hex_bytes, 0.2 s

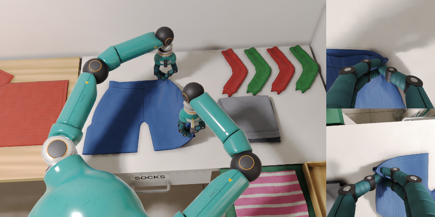R 77 1293 851, 0 100 0, -100 0 -4, 0, tips 0 -5 142, 12 7 144, -12 8 145. L -18 1324 1158, 0 100 1, 100 0 4, 0, tips 0 4 142, 12 -7 144, -12 -8 145. Base. Camera 1377, -2 80 60, 100 2 0

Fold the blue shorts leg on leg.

80388F709800800800FEC8008008008008008008008008008017AC772800800800FFF800800800800800800800800800800800800
